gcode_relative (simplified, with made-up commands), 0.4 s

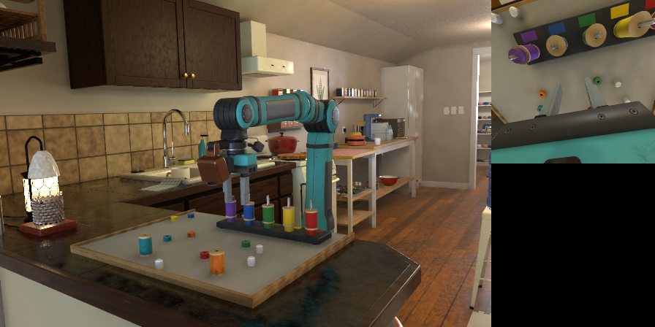R 497 236 117, 0 -1 -100, -39 92 -1, 43. Camera 1010 1173 337, -50 -86 -12, -86 51 -4

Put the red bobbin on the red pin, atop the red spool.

G91 G1 X74.3 Y48.5 Z-32.2 A0.1 B0.1 C-0.3 S37.0
